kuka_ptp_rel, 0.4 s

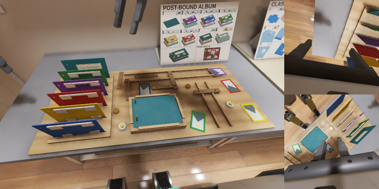R joints 136 15 -124 80 -21 77 -105, 422 -9 341, -20 34 -92, 53 82 19, 32. L joints 105 66 -97 81 -85 98 14, 464 435 214, 0 0 -100, -1 -100 0, 110. Torso joints 398. Base. Head -7 52. Camera 115 -9 464, 61 -8 -79, -12 -99 0

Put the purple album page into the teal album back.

R: PTP_REL {A1 -13.41, A2 1.83, A3 -3.83, A4 5.77, A5 9.54, A6 -25.45, A7 10.77}
